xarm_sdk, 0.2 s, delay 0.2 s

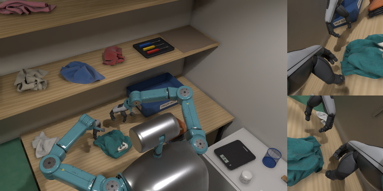R 586 -47 122, 0 0 -100, 72 69 0, 51, tips 15 14 124, 21 80 125, 4 80 126. L 549 121 121, -5 2 -100, -80 60 5, 51, tips 15 -14 124, 21 -79 126, 4 -80 126. Base. Camera -443 471 1311, 63 -43 -65, -53 -85 4
right.set_servo_cartesian([586.3, -46.9, 122.0, 180.0, -0.2, 133.5])
right.set_gripper_position(451)
right.move_thumb(14.8, 14.1, 123.9)
right.move_index(20.9, 79.8, 124.9)
right.move_middle(4.0, 80.2, 125.7)
left.set_servo_cartesian([548.9, 121.1, 120.8, 177.0, -0.7, -126.7])
left.set_gripper_position(448)
left.move_thumb(14.8, -14.1, 124.4)
left.move_index(21.3, -79.5, 125.5)
left.move_middle(4.1, -80.0, 125.7)
base.move(0.0, 0.0, 0.0)

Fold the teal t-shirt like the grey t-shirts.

right.set_servo_cartesian([583.9, -51.0, 122.7, 179.9, 0.0, 132.1])
right.set_gripper_position(455)
right.move_thumb(14.9, 13.7, 123.9)
right.move_index(20.9, 80.0, 124.9)
right.move_middle(4.0, 80.3, 125.8)
left.set_servo_cartesian([549.1, 110.7, 119.7, 175.2, -0.8, -124.5])
left.set_gripper_position(451)
left.move_thumb(14.9, -13.9, 124.4)
left.move_index(21.3, -79.9, 125.5)
left.move_middle(4.2, -80.1, 125.6)
